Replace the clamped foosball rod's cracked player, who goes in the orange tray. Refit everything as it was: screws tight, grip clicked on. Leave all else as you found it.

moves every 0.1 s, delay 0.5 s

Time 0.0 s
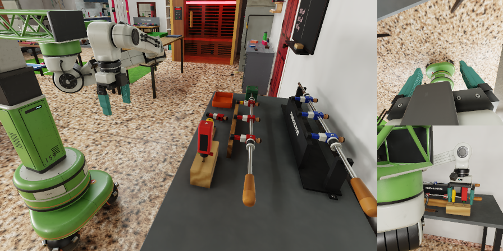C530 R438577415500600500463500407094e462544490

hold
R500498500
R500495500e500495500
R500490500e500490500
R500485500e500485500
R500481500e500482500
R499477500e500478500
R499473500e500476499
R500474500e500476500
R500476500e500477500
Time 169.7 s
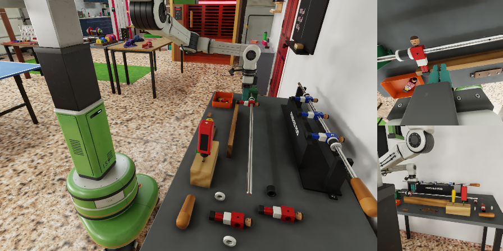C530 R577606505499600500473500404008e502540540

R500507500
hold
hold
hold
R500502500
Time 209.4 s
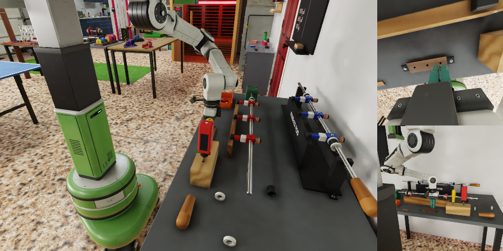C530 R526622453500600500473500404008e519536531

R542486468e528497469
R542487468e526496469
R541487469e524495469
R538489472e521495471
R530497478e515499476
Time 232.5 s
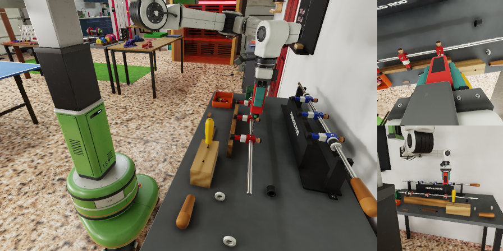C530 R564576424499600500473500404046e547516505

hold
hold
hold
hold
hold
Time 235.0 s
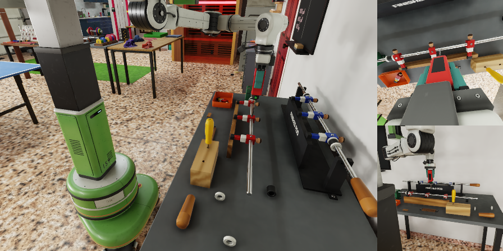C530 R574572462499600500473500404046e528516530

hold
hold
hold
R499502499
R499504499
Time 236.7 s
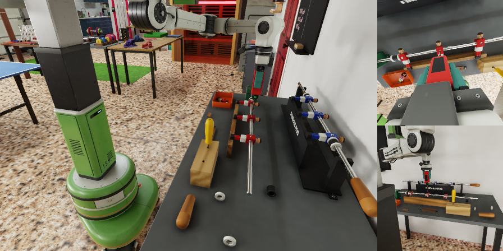C530 R576575469499600500473500404046e524520532

hold
hold
R499507500
hold
R500507500
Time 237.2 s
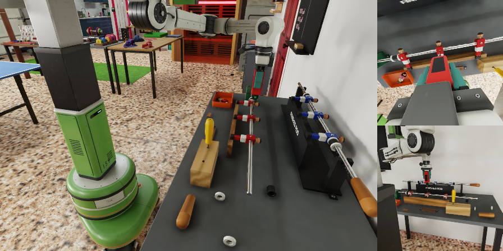C530 R576575469499600500473500404046e524520532

hold
hold
hold
R499507500
hold
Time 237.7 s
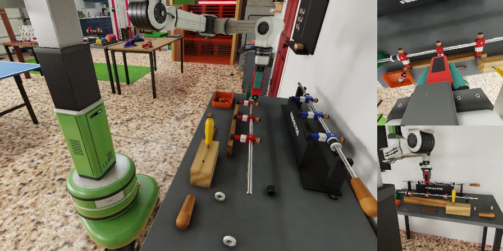C530 R576576469499600500473500404046e524520532

R500507500
hold
hold
hold
hold
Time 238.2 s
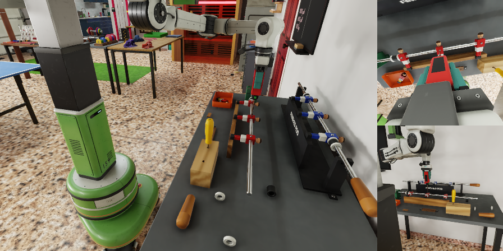C530 R576576469499600500473500404046e524520532

hold
hold
hold
hold
hold
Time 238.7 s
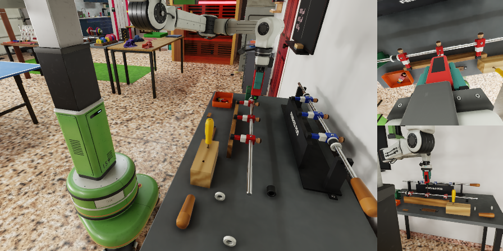C530 R576576469499600500473500404046e524520532

hold
R499507500
hold
hold
hold
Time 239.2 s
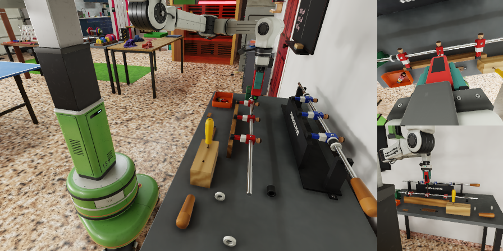C530 R576576469499600500474500404046e524520532

hold
R500503500
R500498500
R500490500
R500483503
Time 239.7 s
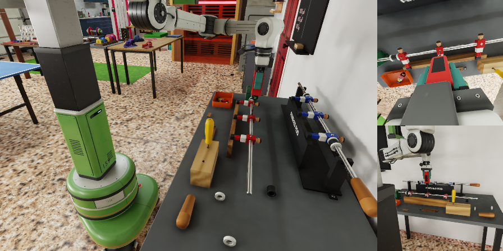C530 R576576469499600500474500403046e524521532

R503481511
R506480522e493486508
R510480536e490482511
R511493542e487488512
R513503546e482501513
R513501549e484506510
R513501549e487504508
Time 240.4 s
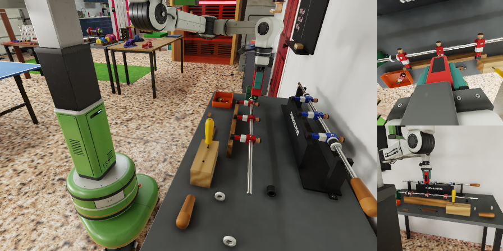C530 R577575471498600497473497404046e522519534

R512501547e490498507
R511500541
R509500533
R506500522
R503499513
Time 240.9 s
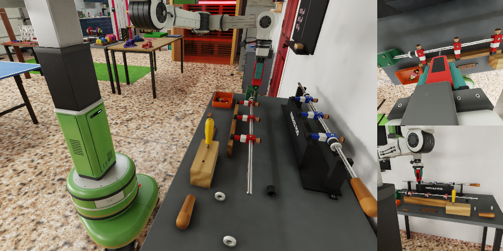C530 R583572492499600500472500404046e516518539

R502499506
hold
hold
hold
R499501500
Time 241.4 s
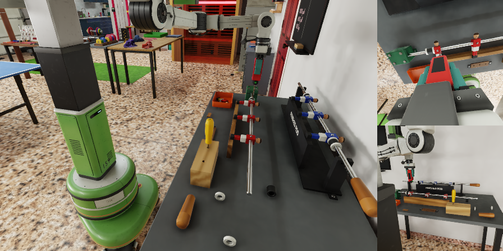C530 R588573512499600500473500404046e512517542

R499503500
R500505500
R500505500
R499505499
R500504499
R500506499
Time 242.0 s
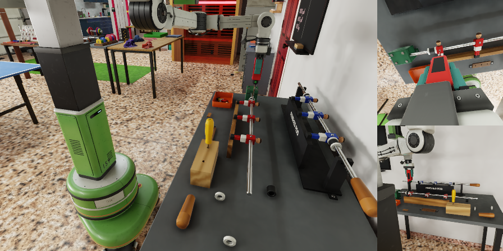C530 R589573513499600500473500404046e512517542

R500508500
hold
hold
hold
hold
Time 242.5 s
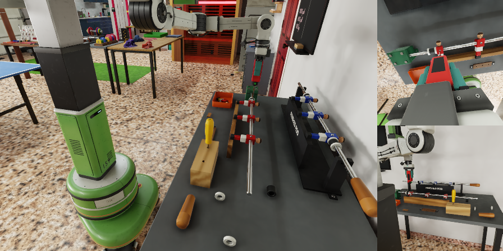C530 R589575513499600500473500404046e512519542

hold
hold
hold
R499508499
hold
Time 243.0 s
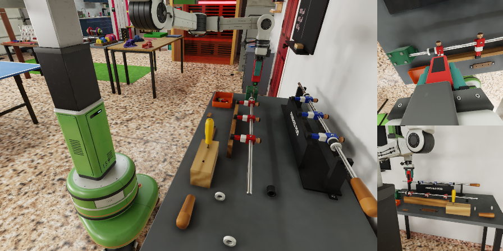C530 R589575513499600500473500404046e512519542

hold
hold
hold
hold
R500507500
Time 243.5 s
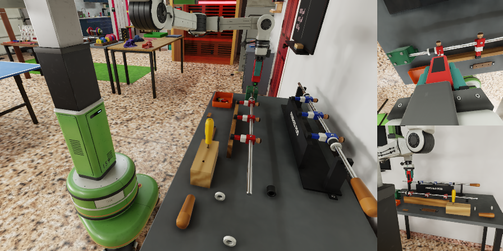C530 R589575513499600500473500404046e512519542

hold
hold
R500507499
hold
hold
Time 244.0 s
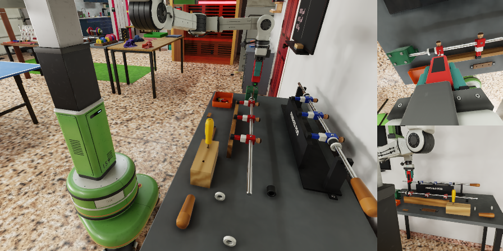C530 R589576513499600501473500404046e512519542

hold
hold
hold
hold
hold
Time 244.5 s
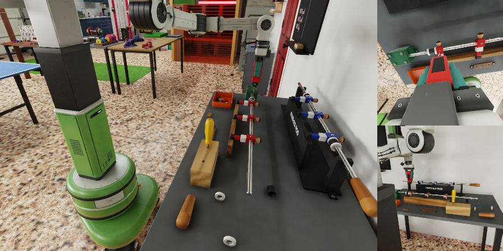C530 R589576513499600501473500404046e512519541

hold
hold
hold
R499506500
R499507500
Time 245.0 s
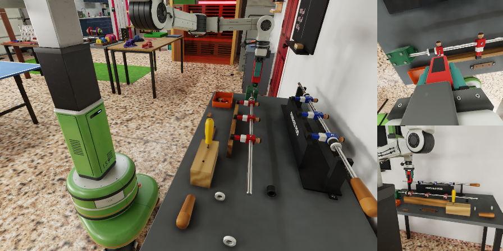C530 R589576513499600500473500404046e512519541

hold
hold
hold
hold
R500502500
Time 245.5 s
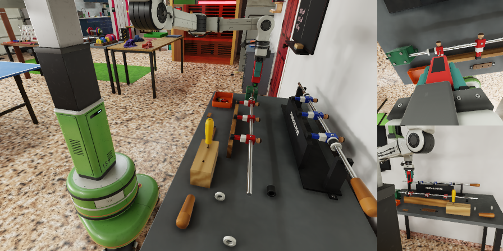C530 R589576513499600501474500403046e512519542

R500496499
R499488498500502500500
R497481494500503500500
R492479485500507500500
R486477473499511501500
R479476458497516502500
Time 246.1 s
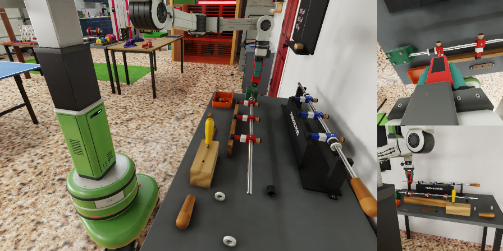C530 R589576513499600500474500403046e511520542

R475480448495519503500
R475497451498518501500
R474497450499518501500e508502495
R474495450500518500500e512498493
R475496450500518500500e515498491
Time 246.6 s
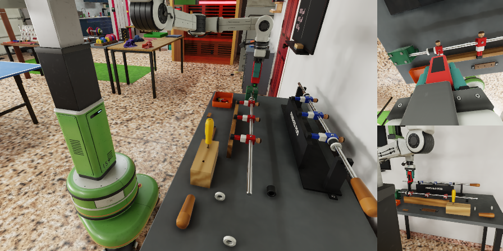C530 R586575509501600505469505405047e511519542

R474496451500518501500
R474496451500517501500
R475496450499517500500
R475496451499518500500e525501478
R475496451500518500500e528498475
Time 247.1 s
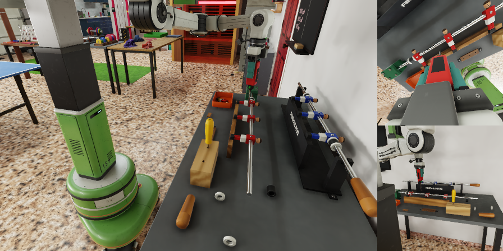C530 R573569482500600501439501421046e514519540

R475497451500517500500e530498470
R475497451500517500500e531499466
R475496451500518500500e531498462
R475495451500518500500e530499459
R475496451499517500500e528498454
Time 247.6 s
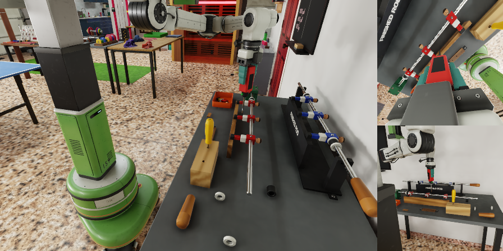C530 R559568456500600500416500445046e526520531

R474497451499517501500e526499451
R474496451500518501500e525496447
R474496452500518500500
R473496453500518500500
R466496459500518500500
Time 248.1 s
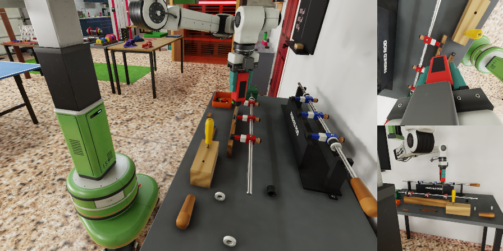C530 R545567428500600501402501478046e545519506

R461497466499517500500
R462503475499515500500
R467511483500512500500e501506468
R478520491500507500500e499509482
R489524496500503500500e498514494
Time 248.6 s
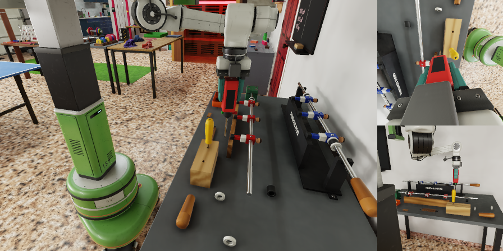C530 R532565405500600501400500508046e554518483

R497521499e498513500
R499514500e499508502
R500506500e500503502
Re500500502
hold
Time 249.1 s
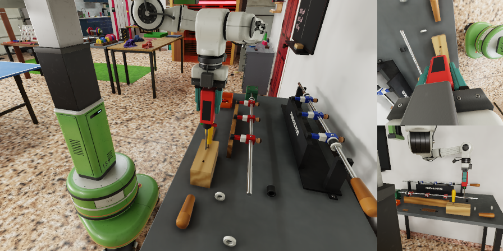C530 R514570392501600501405500531046e556520462

hold
R500503500
R500507500501501500500
R500510501
R499511501
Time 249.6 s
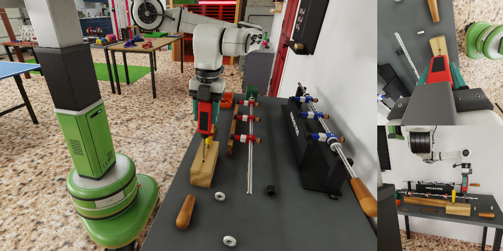C530 R514577392500600501405500532046e555524462

R499510500
R500508500
hold
hold
hold
hold
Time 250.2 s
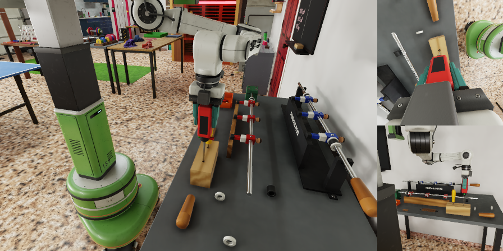C530 R514581392500600502406500533046e555526463

R500503500
R500508500
R500515500
R499519500
R499521500
R500518500e498506501
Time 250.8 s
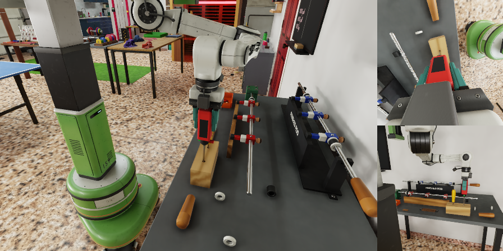C530 R514584392501600502406500533046e554528463

R500513500
R500508500500500500524
R499504500
hold
hold
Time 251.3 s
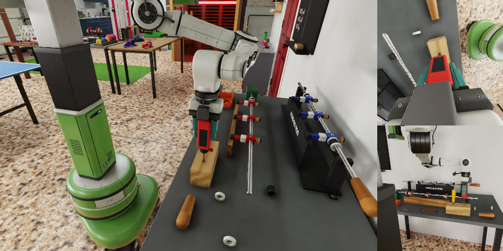C530 R514594392501600502406500533046e553533464

hold
hold
hold
hold
hold
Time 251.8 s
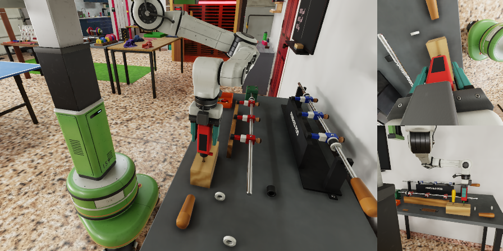C530 R514597392501600502406500533063e553534464

hold
hold
R500494500
R500487500
R500476500
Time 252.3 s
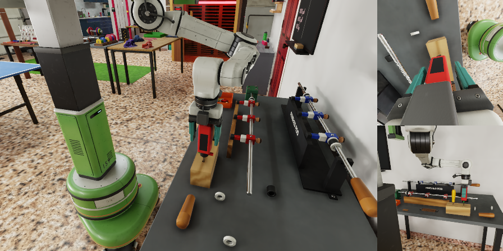C530 R514597392501600502406500533070e553534464

R500467500
R500460500
R501460498500499500480
R504470490
R509483480500499500500e503485484
R514493467500498500500
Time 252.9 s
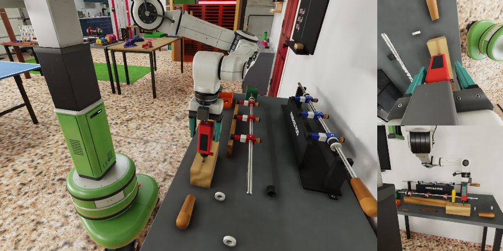C530 R514591392501600502406500533070e553532463

R519499458499498500500
R520508454499498500500
R519518457499498500500
R514533468498498500500
R509546481e493522491
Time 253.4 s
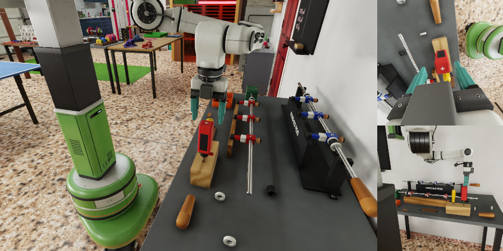C530 R516574386501600502405500531067e556521456

R504554491e492526496
R501556497e492526500
R499556501
R500554501
R500549501
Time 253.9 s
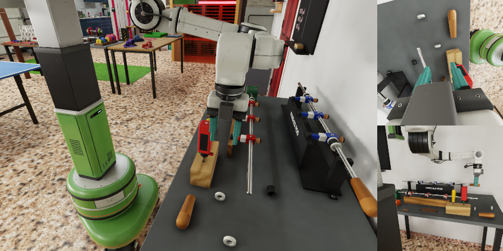C530 R525582367500600501404499528050e553525444

R500540500
R499527500e494511498
R499516500
R500507501
R500502500
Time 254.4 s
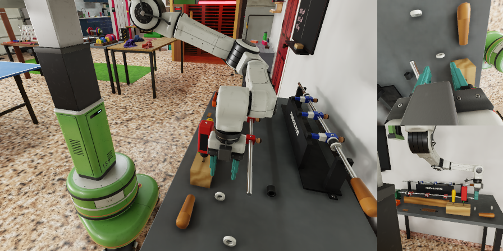C530 R526611364500600500404500528050e548539443

hold
hold
hold
R499504500
R499509500
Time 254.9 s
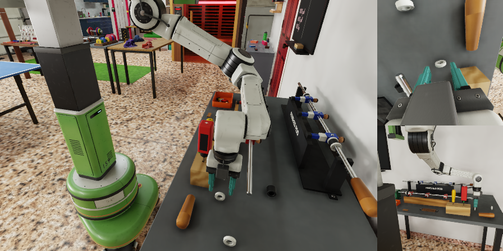C530 R526624364500600500404500528050e545546443

R499515501
R499519501
R499518500
R500513500
hold
hold
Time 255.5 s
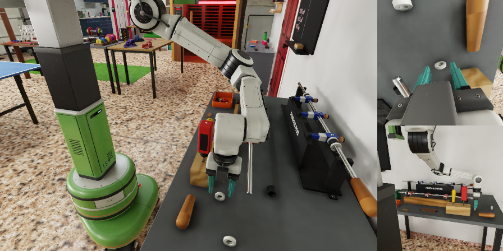C530 R526627364500600500404500528050e545547442

hold
R500500500500500500475
hold
hold
hold
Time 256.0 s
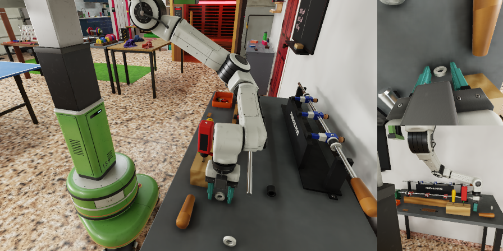C530 R525634364500600500404500528050e542551442

hold
hold
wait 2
R500500500500500500493
R500500500500500500504
hold
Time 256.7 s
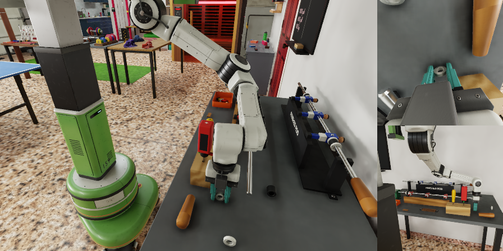C530 R525634364500600500404500528031e542551442

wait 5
R499495500
R499488500
R500478500e508487500
R501468500
R503459498
R507456494
R518463485
R527474477
R532489474e499487478
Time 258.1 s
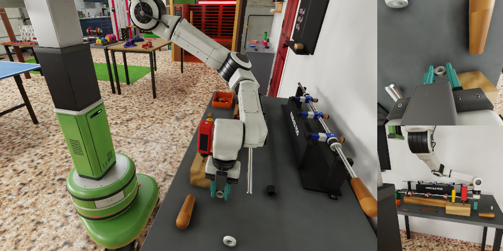C530 R525629364500600500404500528031e544548442

R531502475
R523516481
R513524489
R506522496
R502515499
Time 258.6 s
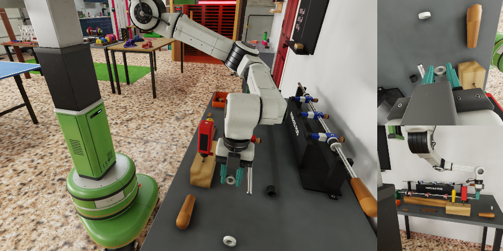C530 R532610359500600500404500528031e548538439

R500508500
hold
hold
R500499503
R501499506
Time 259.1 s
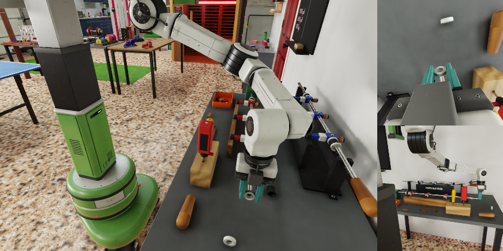C530 R543617350500600500404500528031e544540431

R502499508
R502500507
R502500506
R501500506
hold
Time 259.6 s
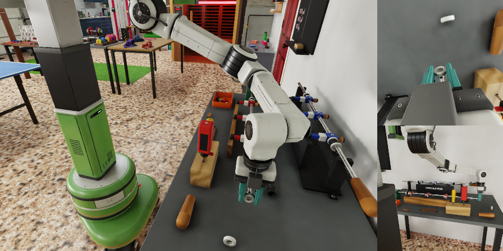C530 R543619351500600500404500528031e544541431

hold
hold
R501499504
R502499509e504497508
R504500517e506497516
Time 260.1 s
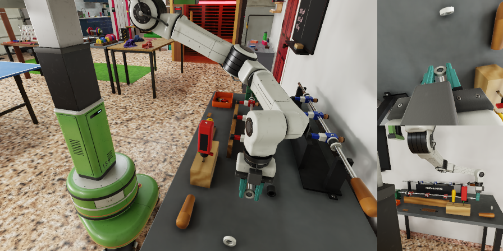C530 R544619354500600500404500528031e545541435

R506500523
R507499525
R506499522
R504500516
R502500511501499500516
R501500505
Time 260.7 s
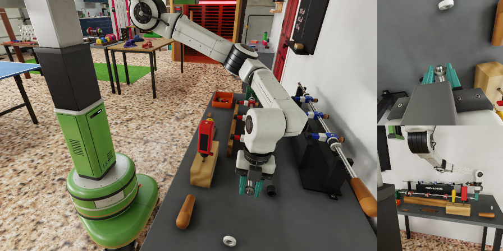C530 R545619358500600500404500528031e547541439

hold
hold
hold
R500499500
hold
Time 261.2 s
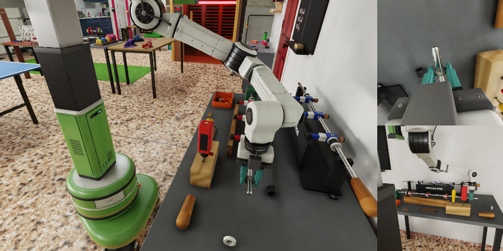C530 R548619368500600500404500527031e549541449

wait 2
R500496500
R501490500
R503481500
R507475500
R517475501e507483503
R529480502
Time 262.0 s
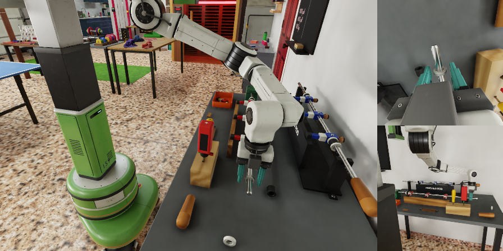C530 R548619368500600500404500527047e549541449

R537491502
R538504502
R530520501
R519531501
R508534501e494513492
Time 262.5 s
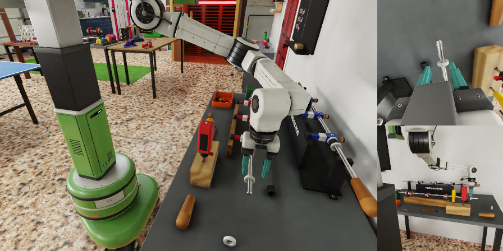C530 R552609369500600500404500527047e551536450

R502530500
R500521499
R500513500
R500505500
hold
